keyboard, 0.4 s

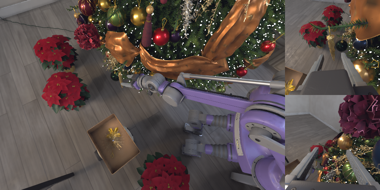R 208 70 419, -85 43 32, 29 -13 95, 80. L -61 726 385, -63 67 39, 53 0 85, 50. Camera 1356, 5 93 38, 100 -5 0

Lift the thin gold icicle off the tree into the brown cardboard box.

L> a30 f32 w17 k1
